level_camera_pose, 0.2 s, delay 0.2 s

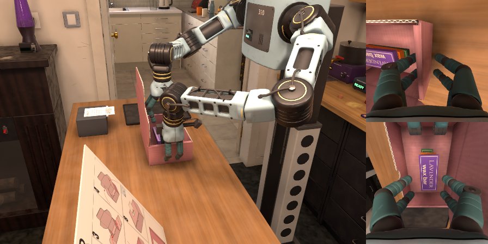R -65 455 943, 0 100 0, -97 0 -25, 56, tips 18 -36 131, 19 37 131, -19 37 131, -19 -35 131. L -34 523 816, -7 96 25, 24 26 -93, 28, tips 18 22 131, 19 -22 131, -19 -22 131, -19 21 131. Base. Camera 570, 1 45 89, 100 -1 0
R484614486500600500403500475056t500500500i500500500m500500500r500500500 L492631454493596525524526407028t500500500i500500500m500500500r500500500 B500500500

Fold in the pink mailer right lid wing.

R483596486500600500403500475041t500509500i500492500m500492500r500508500 L492631454493596525524526407013t500491500i500508500m500506500r500494500
